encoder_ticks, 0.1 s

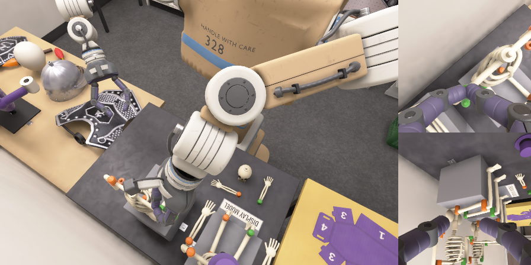R joints 104 81 -107 130 -36 6 -7, 379 -241 252, 41 65 -64, -85 53 0, 31, tips 0 -24 146, 0 23 146. L joints 127 0 -129 64 -43 36 -140, 561 64 345, 34 -26 -91, -63 -78 -1, 0, tips 0 8 146, 0 -5 144. Torso joints 523. Base. Camera 610 195 832, -43 -27 -86, -52 85 0
3236,2970,825,3532,1641,2113,1971,31,0,-24,146,0,23,146,3497,2049,576,2772,1556,2458,450,0,0,8,146,0,-5,144,523,0,0,2048

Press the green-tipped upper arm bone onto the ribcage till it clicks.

3237,2967,827,3530,1639,2115,1973,31,0,-25,146,0,23,146,3480,2045,573,2772,1558,2456,450,0,0,-29,118,0,42,102,523,0,0,2048
